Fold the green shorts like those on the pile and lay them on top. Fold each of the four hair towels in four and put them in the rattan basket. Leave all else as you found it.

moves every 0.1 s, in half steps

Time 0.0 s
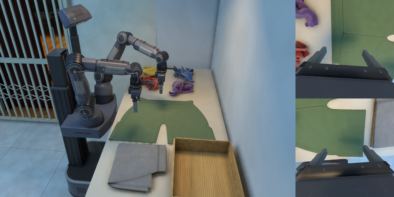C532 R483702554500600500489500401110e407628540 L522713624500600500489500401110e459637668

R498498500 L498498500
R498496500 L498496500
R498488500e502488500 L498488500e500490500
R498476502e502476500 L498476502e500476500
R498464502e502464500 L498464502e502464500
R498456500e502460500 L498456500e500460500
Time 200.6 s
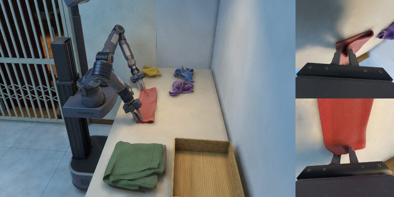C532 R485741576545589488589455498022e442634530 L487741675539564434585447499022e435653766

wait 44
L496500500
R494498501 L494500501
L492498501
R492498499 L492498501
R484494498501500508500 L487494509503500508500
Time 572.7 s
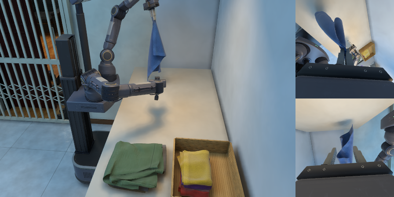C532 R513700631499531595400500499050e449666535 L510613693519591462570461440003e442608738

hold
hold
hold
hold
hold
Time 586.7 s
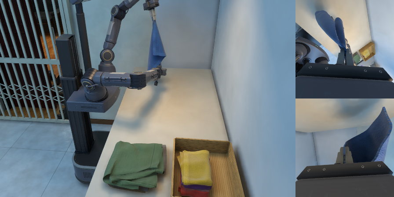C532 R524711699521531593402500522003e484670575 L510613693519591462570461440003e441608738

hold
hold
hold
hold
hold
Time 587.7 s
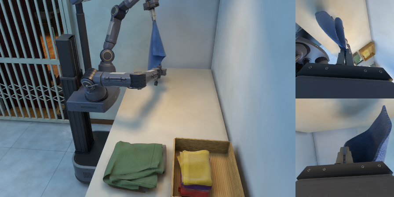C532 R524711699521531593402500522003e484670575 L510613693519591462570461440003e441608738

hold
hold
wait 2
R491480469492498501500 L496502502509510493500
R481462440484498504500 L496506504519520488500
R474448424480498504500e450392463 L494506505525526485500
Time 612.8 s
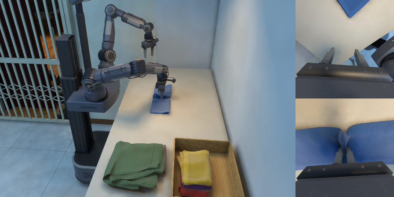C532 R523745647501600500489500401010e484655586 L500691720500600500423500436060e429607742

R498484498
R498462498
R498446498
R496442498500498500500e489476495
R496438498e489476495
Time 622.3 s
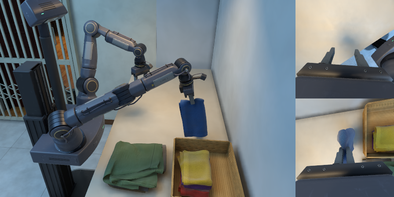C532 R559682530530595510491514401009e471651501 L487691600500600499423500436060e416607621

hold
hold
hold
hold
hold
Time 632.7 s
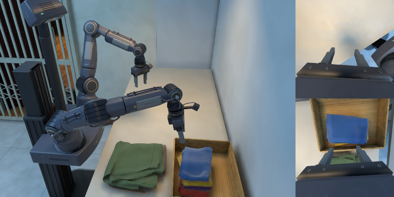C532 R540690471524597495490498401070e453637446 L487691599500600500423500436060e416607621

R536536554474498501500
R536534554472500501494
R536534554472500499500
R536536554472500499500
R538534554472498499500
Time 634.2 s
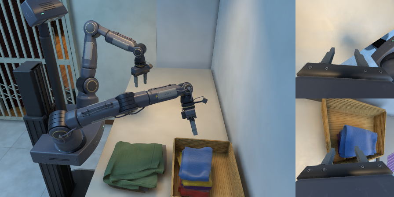C532 R559708497523585452491453412061e474658493 L487691600500600499423500436060e416607621

R498520478506500499507
R499526474508500501500
R499528472508500501503e506512467
R499528476506500501500e505516469
R499524474506502499500
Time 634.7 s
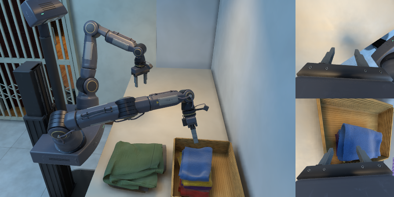C532 R560715491522588457491458410070e475659485 L487691600500600499423500436060e416607621

R498516484
R499506492502500500500
hold
hold
R490508497494500501500
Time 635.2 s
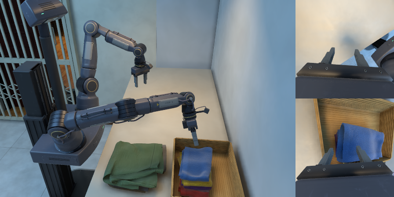C532 R560717489522588458491459409070e475659482 L487691600500600499423500436060e416607621

R483518494488500501500
R481522492486500502500
R483522492486500502500
R489524489
R498524484
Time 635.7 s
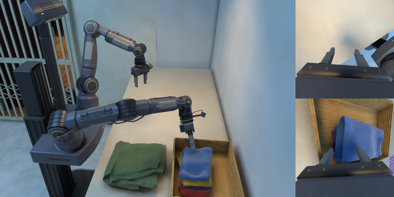C532 R557723487521584450492450414070e475660482 L487691600500600499423500436060e416607621

R504524481
R506526483
R506526483
R504524481500500500497
R500512486
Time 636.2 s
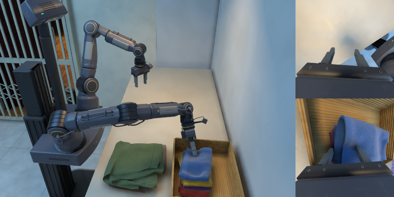C532 R558730483521584450492450414070e476664481 L487691600500600499423500436060e416607621

R499500492500500498494
R497492494
R497492494500500500493
R498490496
R498488498500500500496
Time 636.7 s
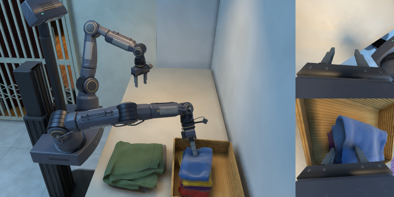C532 R558728482521584449491450414055e476663480 L487691600500600500423500436060e416607621

R498484498
R498486498
R498490498
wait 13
R498498498500500500493
hold
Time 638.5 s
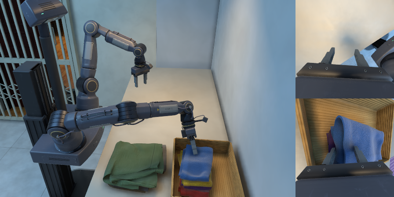C532 R558726482521584449491450414055e476662480 L487691600500600500423500436060e416607621

hold
hold
hold
hold
R498496498500500500493
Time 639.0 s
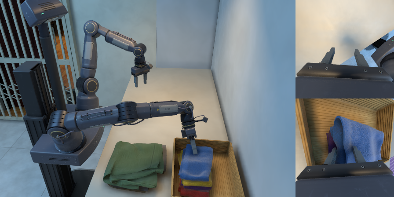C532 R558726482521584449491450414043e476662480 L487691599500600500423500436060e416607621

hold
hold
hold
R498498498500500500493
hold
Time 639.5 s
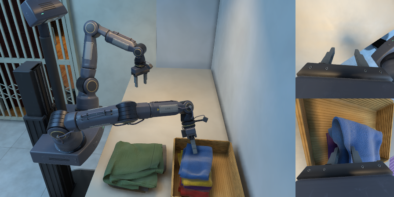C532 R558726482521584449492450414036e476662480 L487691599500600500423500436060e416607621

R498496498
hold
R498496500502500500494
hold
R498496498500500498492
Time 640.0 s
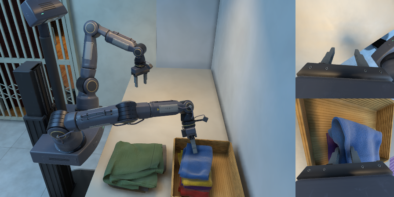C532 R558725482521584450492450414027e476661480 L487691599500600500423500436060e416607621

hold
R498496496500500500490
R498496498
hold
hold
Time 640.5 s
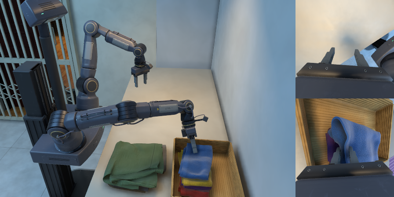C532 R558725482521584450492450414024e475661480 L487691599500600500423500436060e416607621

R496498498500500500490
R498498498500500500490
R498498498500500500490
R498498500500500500490
R498498500500500498490
hold
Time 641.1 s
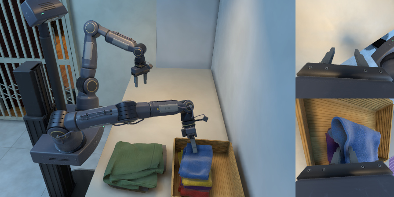C532 R558725482521584450492450414022e475661479 L487691599500600500423500436060e416607621

hold
hold
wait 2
R497490492504500500500
R495482489508500499500
R496476484510500499500
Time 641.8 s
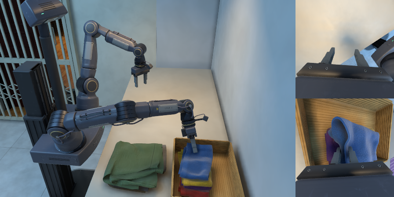C532 R558723480522585453492453412022e475659477 L487691599500600499423500436060e416607621

R496476484510500499500
R496476484510502499500
R496476486510502499500
R496478486510500499500
R496478486508500499500
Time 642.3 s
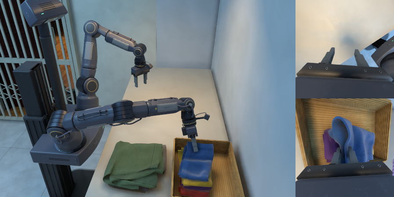C532 R558717477522589460491461408022e473655471 L487691600500600499423500436060e416607621

R497486490506500499500
R498494496
hold
hold
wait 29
R499500506492500501500
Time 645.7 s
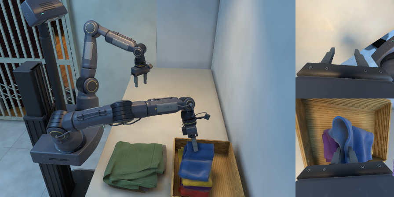C532 R558716476522590461491463408022e472654470 L487691599500600500423500436060e416607621

R499502512484500500500
R500504518478500500500
R500504516476500501500
R498504518476500501500e513526545
R498502516476500501500
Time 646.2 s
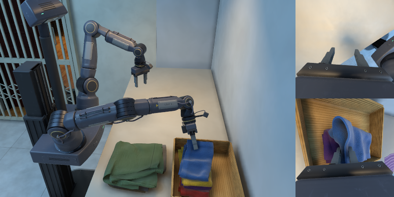C532 R558717480522582447492447416022e474657480 L487691600500600500423500436060e416607621

R500502516476500501500
R500502516476500501500
R498504516476500501500
R498502514478498500500
R499500510484498502500
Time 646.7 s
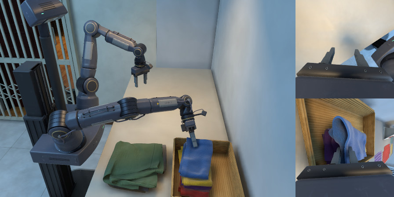C532 R558719484521570432492431428022e476664491 L487692600500600500423500436060e416607621

hold
hold
hold
hold
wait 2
R498498496
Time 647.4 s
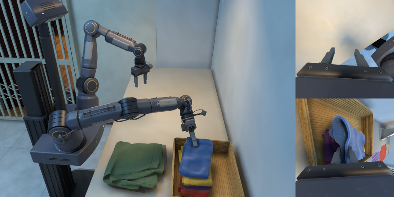C532 R559719485521568430493429430022e476665493 L487691600500600499423500436060e416607621

hold
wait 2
R498498498500500500512
hold
hold
R496498498
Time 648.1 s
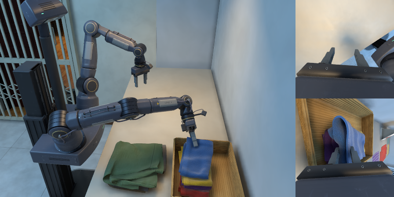C532 R559719485521568430493430429034e476665493 L487691600500600499423500436060e416607621

hold
hold
R498500500500500500512
R498500504
R499500506500500500512
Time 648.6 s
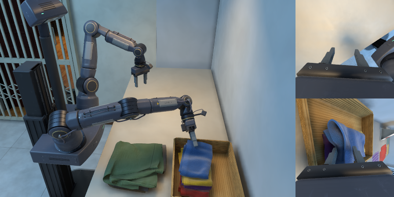C532 R559719485521568430493429429046e476665494 L487691600500600499423500436060e416607621

R499500506
R497502506
R497502508
R497500508
R499500508
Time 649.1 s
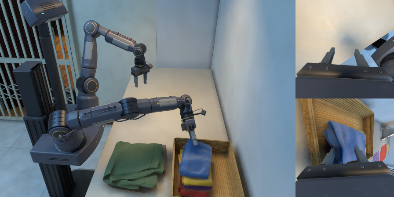C532 R559719488521568430493429430058e476667496 L487691600500600499423500436060e416607621

R498500504
hold
hold
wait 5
R498496504506500497500
R499494510514500496500
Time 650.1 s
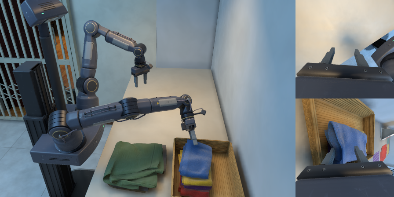C532 R559720489521569431493430429058e476667497 L487692600500600499423500436060e416607621

R497492512518498496500
R497492512518498496500
R498488514516498496500
R498482514514500498500
R498478514512500499500
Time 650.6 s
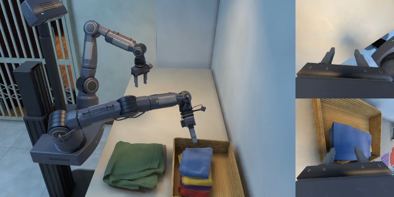C532 R559717492524577441492441419058e475661492 L487691600500600499423500436060e416607621

R496478515512500499500
R495474511512500499500
R493472507512502501500
R492470503512502501500
R492470503512500501500
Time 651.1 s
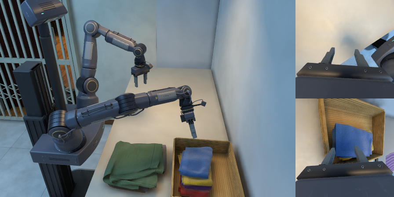C532 R558711495524583450491450414058e474657490 L487692600500600499423500436060e416607621

R494478501508500501500
hold
hold
hold
hold
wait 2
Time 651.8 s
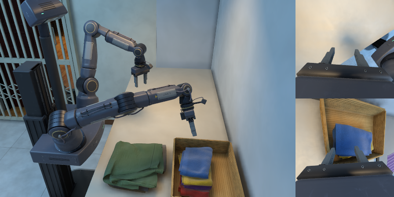C532 R558708496523585453491453412058e474655489 L487691600500600499423500436060e416607621

R487494487506500501500
R477490476510500501500
R468484465516502502500
R464484464519502504500e480470424
R459480458523502504500e477470416
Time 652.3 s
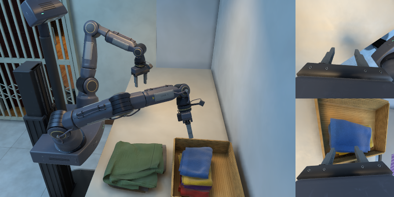C532 R551705489521590463492464407058e471648476 L487692600500600499423499436060e416607621

R455480457523502504500
R453476453525502505500
R452476451525502505500
R452478451525502505500
R453478453525502505500
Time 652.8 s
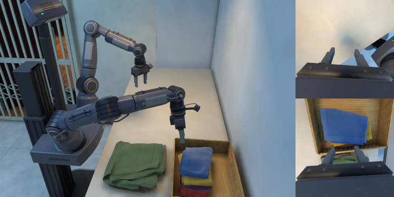C532 R540700477517597483491484402058e460640455 L487691599500600499423499436060e416607621

R457478458523502506500
R462480464521500504500
R466482468519500504500e469498453
R473486473514500502500
R484492484
